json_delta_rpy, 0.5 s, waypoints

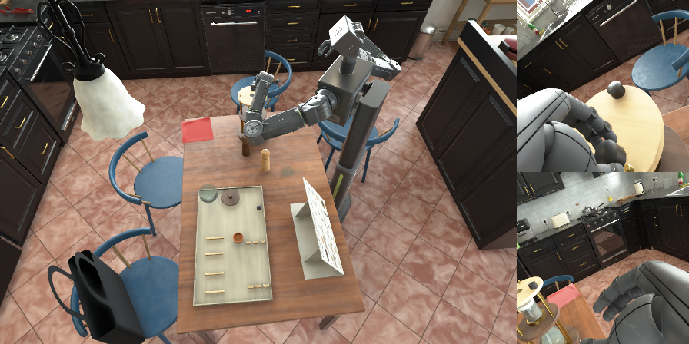R 301 -343 448, 8 86 -50, 100 -9 0, 27, tips 13 20 105, 18 59 106, 3 59 106, -11 60 102, -23 61 92. L 460 97 383, -1 -5 -100, -86 51 -2, 18, tips 12 -23 104, 20 -52 106, 5 -54 105, -9 -36 47, -18 -35 43. Base. Camera -268 1220 1516, 32 -49 -81, -84 -55 0

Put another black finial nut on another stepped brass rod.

{"right": {"position": {"x": 0.0, "y": 0.9, "z": 0.2}, "thumb": {"thumb_x": -0.1, "thumb_y": 0.0, "thumb_z": 0.0}, "ring": {"ring_x": 0.0, "ring_y": -0.7, "ring_z": -0.1}, "little": {"little_x": 0.0, "little_y": 0.1, "little_z": 0.0}}, "left": {"position": {"x": 0.2, "y": 1.2, "z": -12.2}, "rotation": {"roll": 0.6, "pitch": -0.2, "yaw": 0.0}, "grip": 0.04, "thumb": {"thumb_x": 0.9, "thumb_y": -11.1, "thumb_z": -2.9}, "index": {"index_x": -1.2, "index_y": 6.1, "index_z": -1.2}, "middle": {"middle_x": -0.1, "middle_y": 4.8, "middle_z": -1.8}, "ring": {"ring_x": -0.2, "ring_y": 0.2, "ring_z": -0.3}, "little": {"little_x": 0.4, "little_y": 0.8, "little_z": 0.0}}, "base": {"forward": -0.1, "left": 0.1, "turn_left": 0.0}}
